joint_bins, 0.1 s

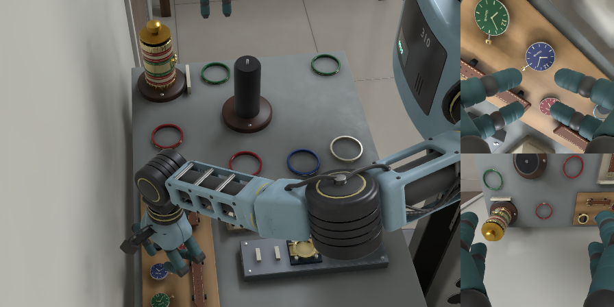R joints -55 142 84 91 -62 105 145, 451 -160 363, 0 0 -100, 0 100 0, 112, tips 19 -66 131, 19 66 131, -19 66 131, -19 -66 131. L joints 95 29 -116 73 -83 69 -8, 573 192 47, 6 6 -100, 63 -77 -1, 26, tips 19 22 108, 19 -20 108, -19 -20 108, -19 20 108. Torso joints 711. Base. Camera 508 799 1057, -5 -64 -77, -99 10 -2

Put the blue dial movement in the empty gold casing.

128 128 128 128 128 128 128 255 128 128 128 128 128 128 128 128 128 128 128 128 128 128 128 128 128 127 129 65 128 128 128 128 128 128 128 128 128 128 128 128 128 128 128 128
